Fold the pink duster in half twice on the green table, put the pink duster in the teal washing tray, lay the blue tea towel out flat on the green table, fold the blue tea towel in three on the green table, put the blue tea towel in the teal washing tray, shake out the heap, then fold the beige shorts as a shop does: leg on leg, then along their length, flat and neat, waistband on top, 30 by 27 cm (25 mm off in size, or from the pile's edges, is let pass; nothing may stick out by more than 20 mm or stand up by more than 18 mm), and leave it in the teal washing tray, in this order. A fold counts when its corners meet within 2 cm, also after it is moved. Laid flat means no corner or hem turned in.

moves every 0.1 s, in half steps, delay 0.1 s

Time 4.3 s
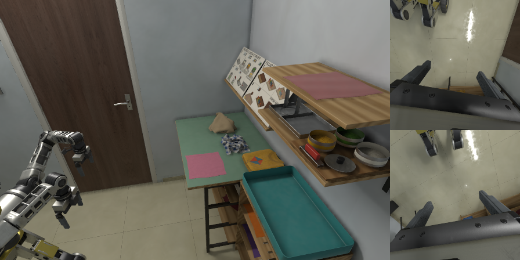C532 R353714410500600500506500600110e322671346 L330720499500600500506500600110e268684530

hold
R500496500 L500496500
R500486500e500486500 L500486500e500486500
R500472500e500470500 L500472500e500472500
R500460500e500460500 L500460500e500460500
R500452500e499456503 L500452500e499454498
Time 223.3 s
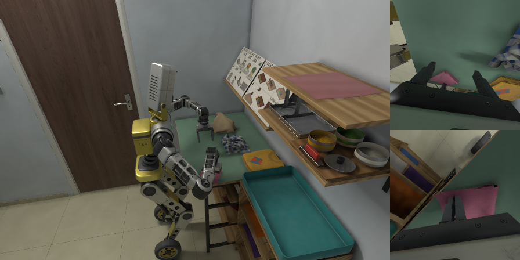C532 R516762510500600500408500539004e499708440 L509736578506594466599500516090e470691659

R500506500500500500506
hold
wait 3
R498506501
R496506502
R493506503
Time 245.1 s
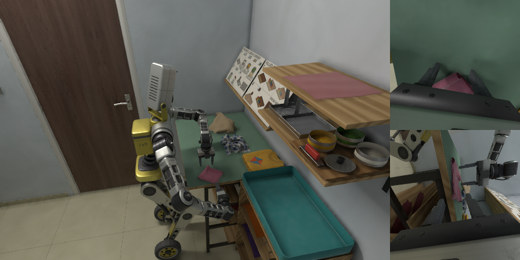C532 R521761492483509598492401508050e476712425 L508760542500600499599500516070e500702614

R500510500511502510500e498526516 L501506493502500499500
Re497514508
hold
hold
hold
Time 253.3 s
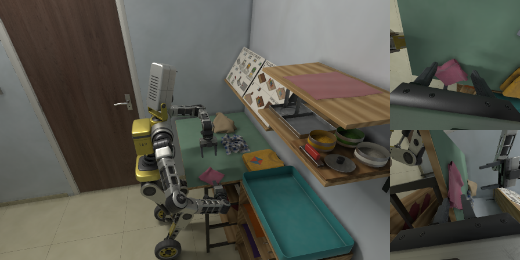C532 R518759497484521596497402521027e469711422 L513739541503598483599500516080e500695621

R498502512
R499502507
hold
hold
R500500500
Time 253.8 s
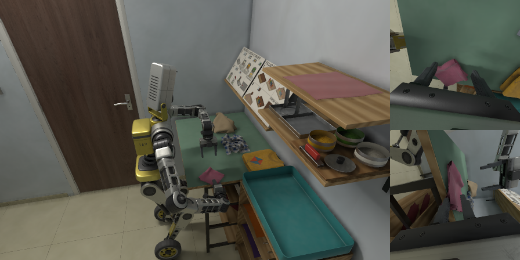C532 R518760500484521596497402521027e469712423 L513739541503599483599500516080e500695621

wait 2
R500502500500500500495
R500504500500500500486
R500506500
R500506500500500500494
R500506500
R501506502500500500495
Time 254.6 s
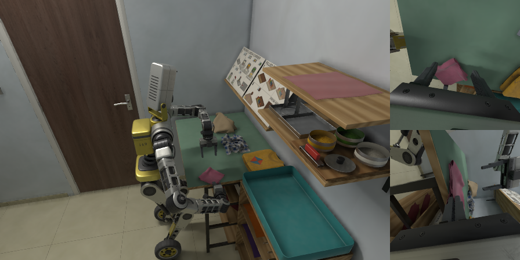C532 R518761500484521596497402521004e469712423 L513739541503599483599500516080e500695621

R501506502
hold
R500504500
hold
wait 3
R500492500495500498500 L497494514493500499497
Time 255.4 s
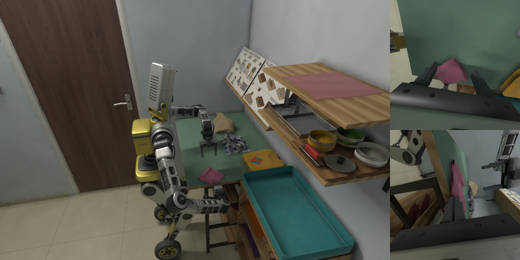C532 R518761500484520597497402520002e469713424 L513739541503598483599500516080e500695621

R501476502490500498500 L496488530486500497495
R500458504482500495500 L492482543479500496500
R501448506479500492500 L492480547474500496497
R501440517476498489500 L491480550472500497500
R499436527473496488500 L491480550472500497500
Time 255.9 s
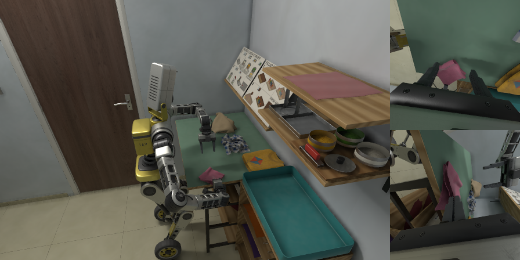C532 R518754501485532593493405532002e469704419 L512736549506595469599500516072e492697635

R498436529473494488500 L493482544472500495500
R498440529474494485500 L493486538472500495496
R498442525477488482500 L495490533474500496500
R499444522480482480500 L496494530480500498500
R500448520482480479500 L497496528481500497500
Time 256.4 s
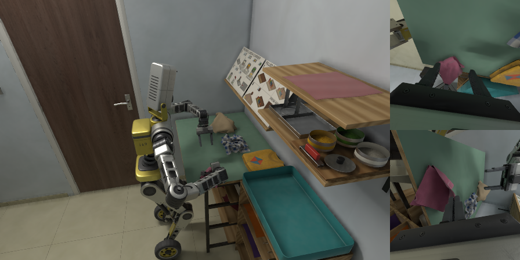C532 R517737508485556581478418553002e471693417 L510731561509583445599500516068e473700654

R499452518482480479500 L499496527483500496500
R499452518483480481500 L498494525483500496500
R501452517485480480500 L499494522481500497496
R500454515484480479500 L499496522481500497500
R499456513482480477500 L500496520481500497500
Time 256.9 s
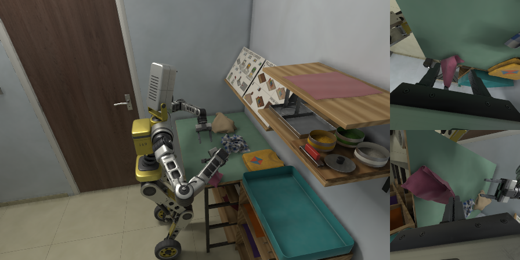C532 R517723513484572568453434558002e480697422 L509730568512572432599500517064e459700662

R501456513482480479500 L499496518481500497500
R503456512482480479500 L499496518481500497497
R502456510482480479500 L499496518481500497500
R501456508482480479500 L500494515481500497500
R501454506483478481500 L500496515481500497500
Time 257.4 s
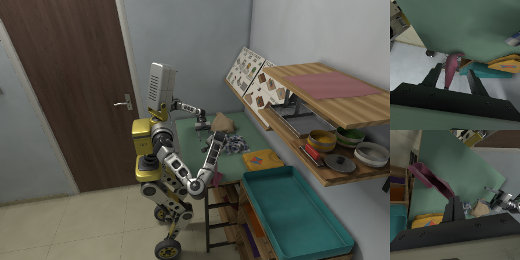C532 R518710516489585552430456557002e495697431 L509729573514558420599500517061e449700666

R502454506483476481500 L498496516483500496500e476494506
R501452506487474484500e541468534 L497496512483502496500e479492507
R498452505490470487500e532458528 L497496512482502499500e480498504
R499452503493470488500e525454522 L498496512482500499500
R500452504493470488500e521452519 L498496512481500497500
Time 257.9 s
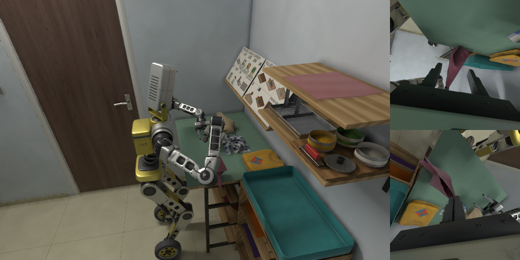C532 R518697518493592537413476542002e507689441 L508728577514544411599500516061e442699668

R500452504492468491500e519446518 L498496512483500496500
R499452503492468491500e516448521 L497496512483500496500
R501452502493470488500e511446519 L498496512481500497500
R501454502493470488500e508448518 L498498510481500497500
R501452502491470489500e506448519 L498498510483500496500
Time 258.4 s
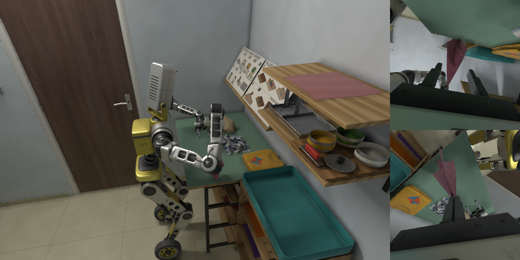C532 R518684519493596528402488516002e512674446 L508727580515528405599500516061e437701668

R501452502491470489500e502444519 L500496509483500496500
R502458499493472490500e497450514 L501496506484500498500
R502464499494476492500e496458511 L498498505486500497500
R501472497495480493500e495466509 L500498504488500498500e493518494
R500480500496486495500e496476506 L499500503493500499500
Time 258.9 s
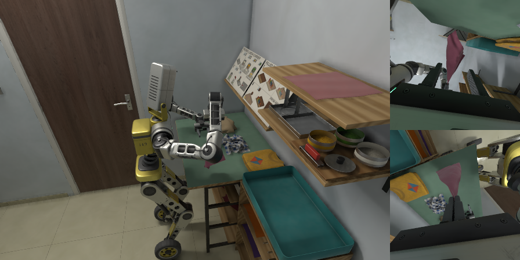C532 R518672519496598519400498490002e512661450 L508726582516512402599500516061e435703667

R500490500498494496500
R500496500 L500500500498500501500
hold
hold
hold
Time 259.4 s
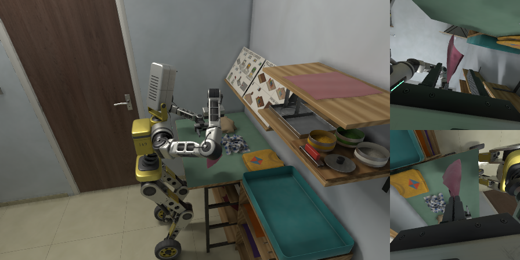C532 R518669519498598517401500484002e511657451 L507726583516508402599500516061e435706666

hold
R500500500500498500500
hold
hold
hold
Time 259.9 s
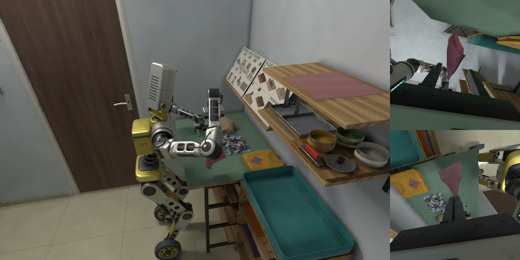C532 R518669519497598517401500484002e511658451 L507726583516509402599500516061e435706666

hold
hold
hold
hold
hold
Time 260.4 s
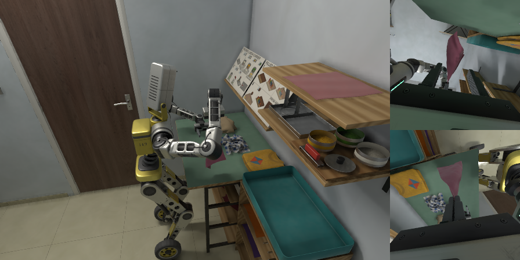C532 R518669519497598517401500484002e511658451 L507726583516509402599500516061e435706666

hold
hold
hold
hold
hold
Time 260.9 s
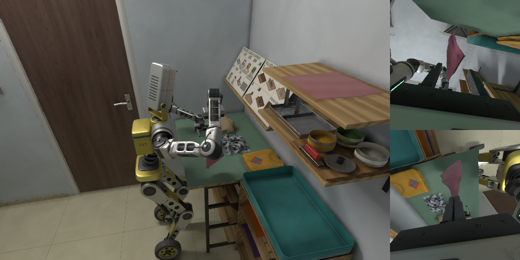C532 R518669519497598517401500484002e511658451 L507726583516509402599500516061e435705666

hold
hold
hold
hold
hold
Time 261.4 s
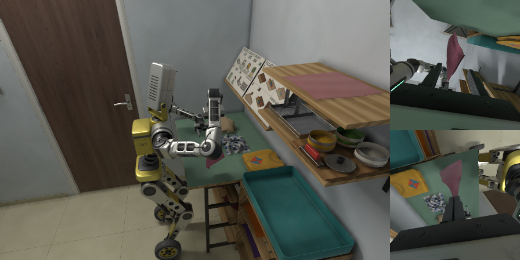C532 R518669519497598517401500484002e511658451 L507726583516509402599500516061e435705666

hold
hold
hold
hold
hold
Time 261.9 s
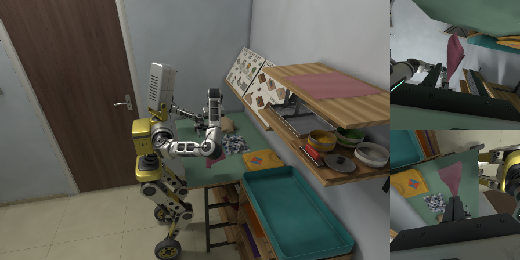C532 R518669519497598517401500484002e511658451 L507726583516509402599500516061e435705666

hold
hold
hold
hold
hold
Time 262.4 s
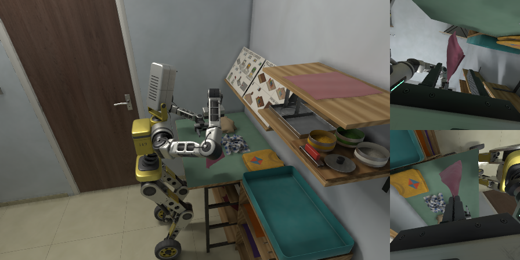C532 R518669519497598517401500484002e511658451 L507726583516509402599500516061e435705666

hold
hold
hold
hold
hold
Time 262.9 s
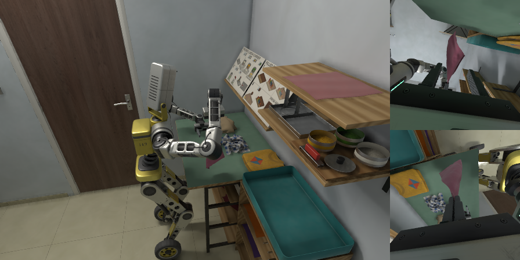C532 R518669519497598517401500484002e511658451 L507726583516509402599500516061e435705666

hold
hold
hold
hold
hold
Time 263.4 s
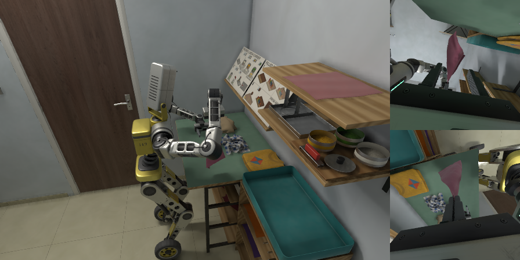C532 R518669519497598517401500484002e511658451 L507726583516509402599500516061e435705666

hold
hold
hold
hold
hold
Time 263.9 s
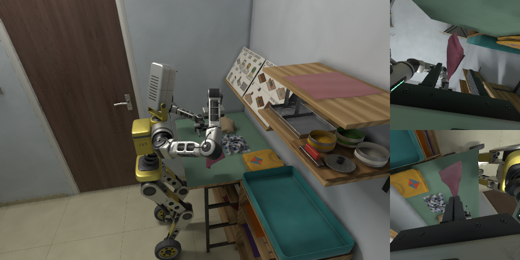C532 R518669519497598517401500484002e511658451 L507726583516509402599500516061e435705666

R498500501500492500500
R499500503499484498500e496490500
R498500505498478496500e493484499
R498500505498472496500e493482499
R496500506499468498500e494482501
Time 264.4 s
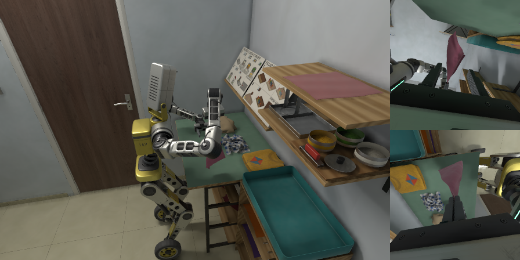C532 R518669519497599516404502471002e511656451 L507726583516509402599500516061e435706666

R496500506499466498500e494484502
R496500506498464496500e493480505 L500500500
R496500506498464496500e493482505
R496500506498464496500e495484504
R499500507498464496500e495484504
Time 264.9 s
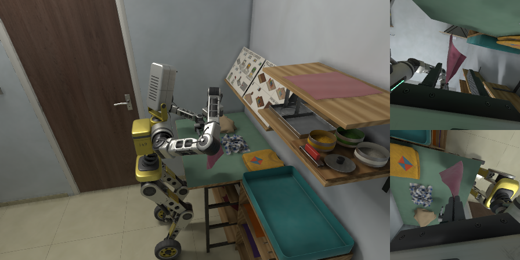C532 R517669521494599513419503441002e509651452 L507726583516509402599500516061e435706666

R499500507498466496500e493480505
R496500506498466496500e493482505
R496500506498464496500e493482505
R496500506498464496500e492480506
R498500505498464496500e492482508
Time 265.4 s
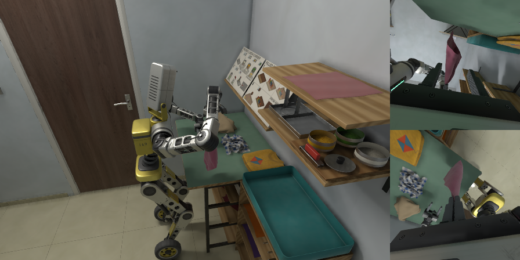C532 R516670523494599509443504418002e507646453 L508726583516509402599500516061e435706666

R498498505498464496500
R499500507498466496500e500490509
R497500508498466496500e494484507
R496500506498464496500
R498500505498464496500
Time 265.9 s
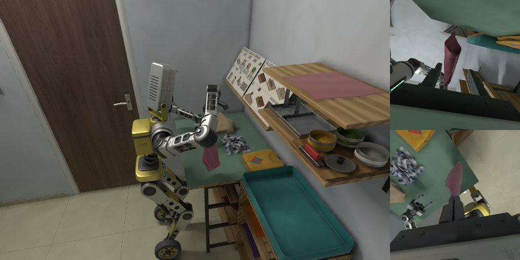C532 R515669525495600506474504404002e506642455 L507726583516509402599500516061e435706666

R498500505498464496500e500492509
R498500505498464496500e492482508
R496500506498466496500
R499500507498466496500e497490508
R499500507498464496500e492484508
